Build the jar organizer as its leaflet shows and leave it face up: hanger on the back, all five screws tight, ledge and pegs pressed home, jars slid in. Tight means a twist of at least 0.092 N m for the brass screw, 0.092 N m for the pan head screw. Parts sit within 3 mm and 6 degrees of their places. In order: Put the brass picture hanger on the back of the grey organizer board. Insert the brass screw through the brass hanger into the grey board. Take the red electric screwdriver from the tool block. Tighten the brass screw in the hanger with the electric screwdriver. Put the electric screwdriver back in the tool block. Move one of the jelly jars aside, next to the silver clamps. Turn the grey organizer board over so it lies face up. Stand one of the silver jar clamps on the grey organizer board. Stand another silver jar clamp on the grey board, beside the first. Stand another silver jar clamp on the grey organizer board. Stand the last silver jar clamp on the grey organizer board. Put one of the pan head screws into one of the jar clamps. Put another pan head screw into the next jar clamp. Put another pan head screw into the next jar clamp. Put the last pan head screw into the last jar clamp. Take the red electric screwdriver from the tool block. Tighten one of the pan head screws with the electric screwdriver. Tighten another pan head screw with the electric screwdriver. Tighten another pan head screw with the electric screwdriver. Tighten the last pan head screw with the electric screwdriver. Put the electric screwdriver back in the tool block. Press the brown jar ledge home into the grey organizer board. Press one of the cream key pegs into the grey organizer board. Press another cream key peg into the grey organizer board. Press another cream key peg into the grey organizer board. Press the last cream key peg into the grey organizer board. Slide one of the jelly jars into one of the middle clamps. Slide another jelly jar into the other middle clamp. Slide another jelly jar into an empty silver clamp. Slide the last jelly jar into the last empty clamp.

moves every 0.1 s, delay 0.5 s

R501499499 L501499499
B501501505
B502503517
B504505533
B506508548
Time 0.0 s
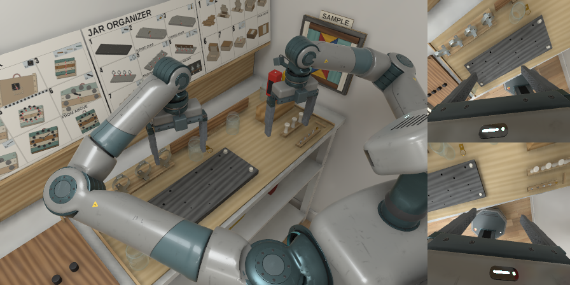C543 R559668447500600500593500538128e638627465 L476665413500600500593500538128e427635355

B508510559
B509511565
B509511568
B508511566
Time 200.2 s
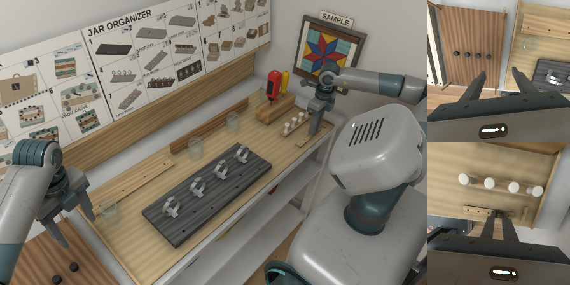C543 R603716499500600500571500571020e677645457 L414679359500600500550500586077e416631276

hold
R500492499
R500485499
R499474498
R494468497
R478467492
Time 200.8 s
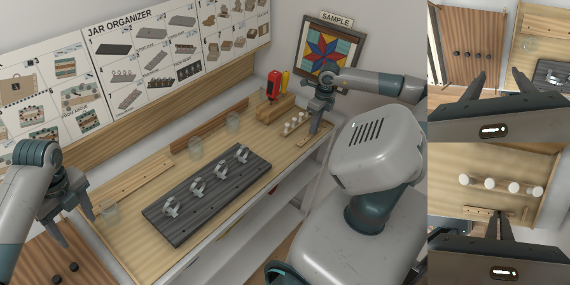C543 R603716499500600500571500571008e677645457 L414679359500600500550500586077e416631276

R460471488e472493522
R447479482e463490529 Le500499501
R441485478
R440491475
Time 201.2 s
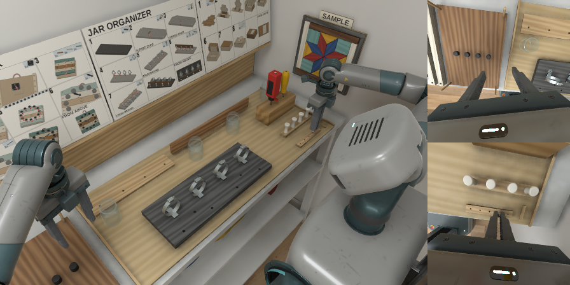C543 R602710499500600500571500570008e677644457 L414679359500600500550500586077e416631276

R440494474
R441495473
R441496474
R441496474e444493522
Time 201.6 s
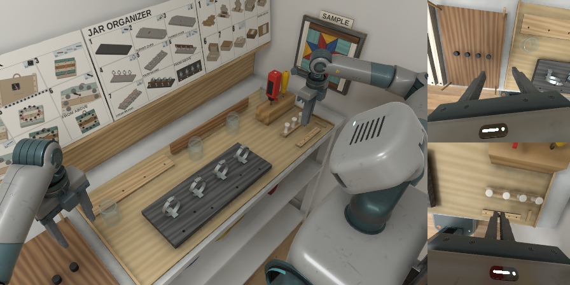C543 R588701494500600500571500571008e669642463 L414679359500600500550500586077e416630276

R440496473e441492520
R440496473e439492517
R441496473e439494514
R441497473e437493510
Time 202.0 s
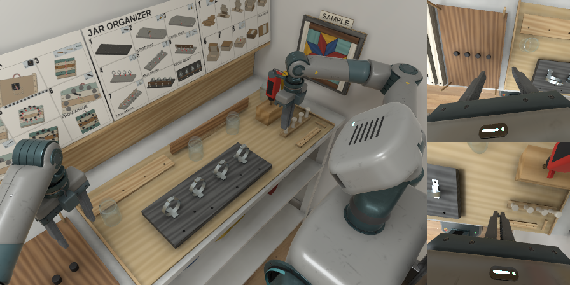C543 R566699485501600500571499570008e652640473 L414679359500600500550500586077e416630276

R443498472
R451505469
R463513467
R479521475
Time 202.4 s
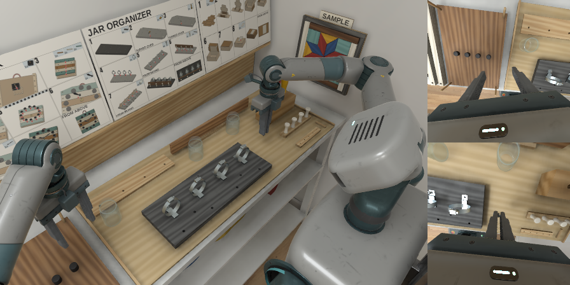C543 R544698475501600500571499570008e631637480 L414679359500600500550500586077e416630276

R491523486
R498516495
hold
hold
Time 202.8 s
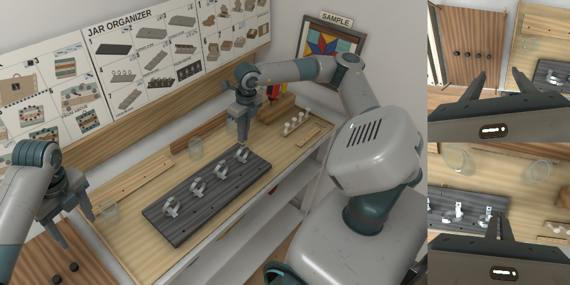C543 R525698464501600500571499570008e609635483 L414679359500600500550500586077e416631276

hold
hold
hold
R501500500
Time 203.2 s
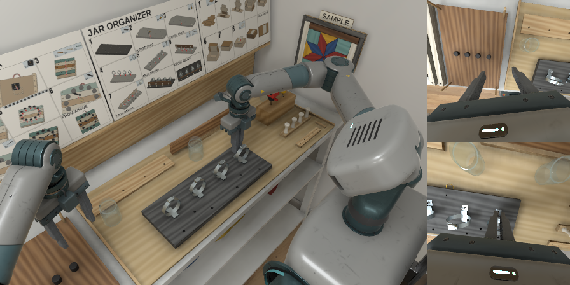C543 R521706459500600500571500571008e602639483 L414679359500600500550500586077e416631276

R502500500
hold
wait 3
R500502500
R500504499
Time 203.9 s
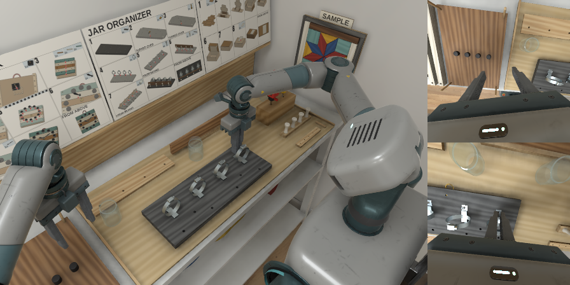C543 R521706459500600500571500571008e602639483 L414679359500600500550500586077e416631276

R500506499
R500506499
R500506500
R501506500
R501506500
R501506499
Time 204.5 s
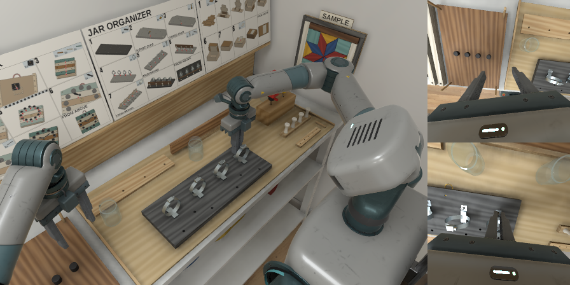C543 R521707459500600500571500571008e602640483 L414679359500600500550500586077e416631276

R501505499
R501503499
hold
hold
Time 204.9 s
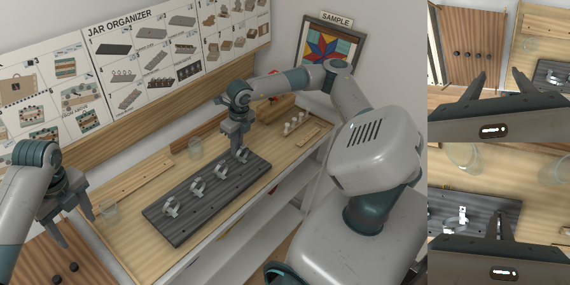C543 R520709459500600500571500571008e602641483 L414679359500600500550500586077e416631276

hold
R501500500500500500514
R501500500500500500512
hold
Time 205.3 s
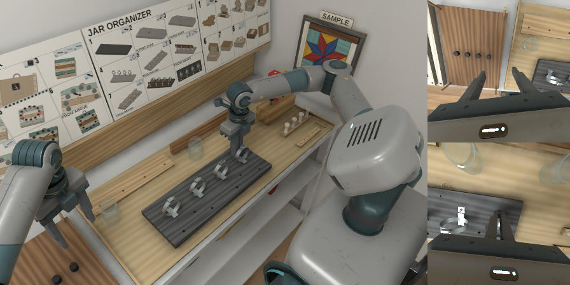C543 R521711459500600500571500571008e602642483 L414679359500600500550500586077e416631276

hold
R501496499
R501487500
R503476504500503500500
R510468514500510500500
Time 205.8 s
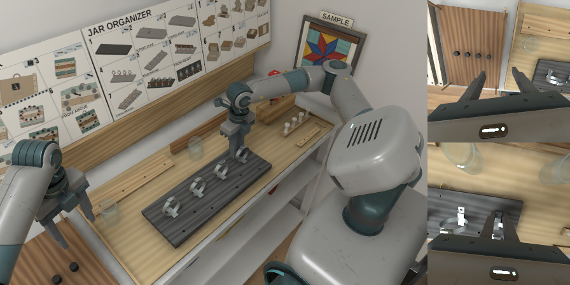C543 R521711459500600500571500571020e602642483 L414679359500600500550500586077e416631276

R517464525500517500500e519481499
R523463534500523500500
R525461540500527501540
R527461542500529500540
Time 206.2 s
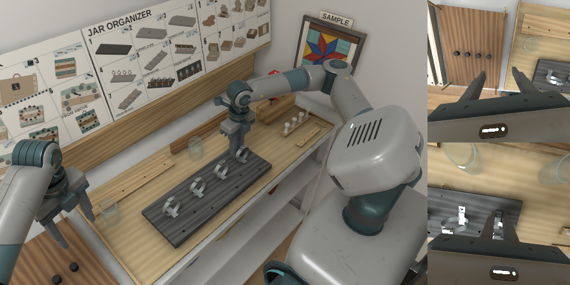C543 R521709460500600500571500570020e602641483 L414679359500600500550500586077e416631276

R527460542500529500540
R527459541500529500514
R527460541500529500500
R527460542500528500500e512484496
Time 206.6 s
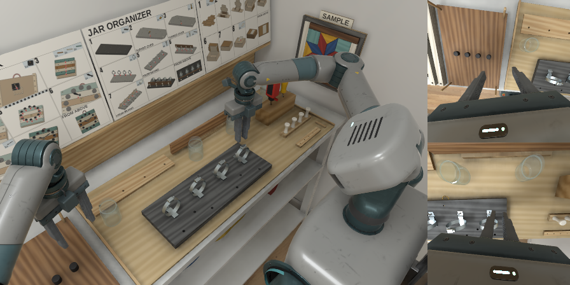C543 R526696469500600500585500553020e609635483 L414679359500600500550500586077e416630276

R526460542501528499500e509484496
R527460542501529499500e506483496
R527463542501530499500e505479495
R529467545501531500500e506478494
